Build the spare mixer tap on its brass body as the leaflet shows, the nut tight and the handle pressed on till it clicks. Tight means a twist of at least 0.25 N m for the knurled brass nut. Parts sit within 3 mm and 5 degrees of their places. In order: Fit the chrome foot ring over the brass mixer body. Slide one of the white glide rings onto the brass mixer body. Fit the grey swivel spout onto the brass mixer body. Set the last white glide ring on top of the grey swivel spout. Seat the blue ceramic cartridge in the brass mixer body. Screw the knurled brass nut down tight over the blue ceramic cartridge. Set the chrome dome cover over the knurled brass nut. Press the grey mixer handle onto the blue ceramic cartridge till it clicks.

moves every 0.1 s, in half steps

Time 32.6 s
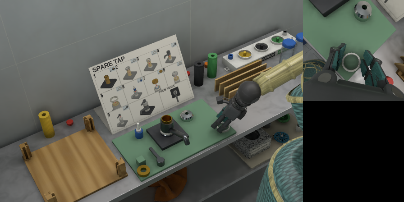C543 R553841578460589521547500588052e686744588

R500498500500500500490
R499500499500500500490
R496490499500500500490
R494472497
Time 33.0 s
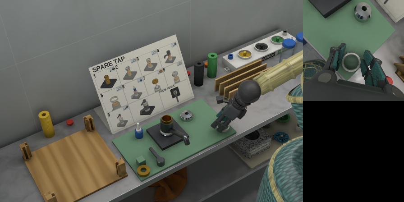C543 R553839578460589521547500588052e686743587

R476458497
R446454494
R420454492e425472505
R409456490
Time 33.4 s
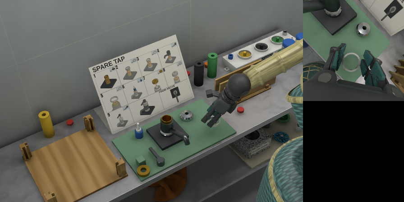C543 R540829577460589521547500588052e677737587

R410458489
R412456490
R412456490
R410456491
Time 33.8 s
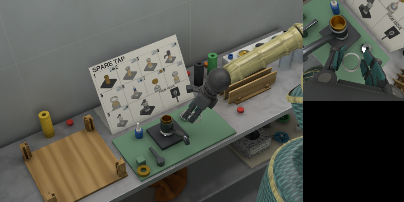C543 R521820574460589521547500588052e658731586

R409456490
R409456490e422488491
R412462490e422494491
R416476491
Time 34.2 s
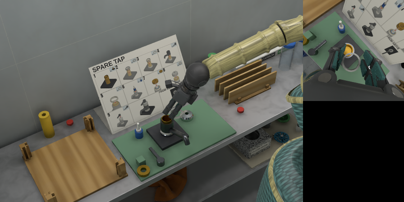C543 R502811572460589521547500588052e640728584

R436496493
R466520496
R489524501
R499514501
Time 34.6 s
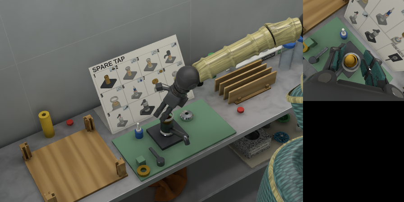C543 R495815572460589521547500588052e631730583

hold
hold
hold
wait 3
R499508499
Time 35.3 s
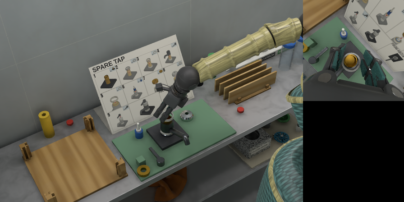C543 R495815571460589521547500588052e631730584

R497516500
R497522500
R500520500
R501512499
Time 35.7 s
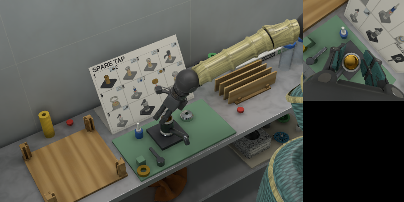C543 R494819571460589521547500588052e630731584

hold
hold
hold
R500502500500500500518
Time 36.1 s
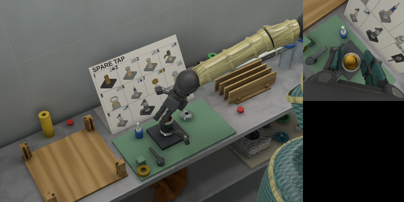C543 R494819571460589522547500588052e630731584

hold
hold
hold
R500492500
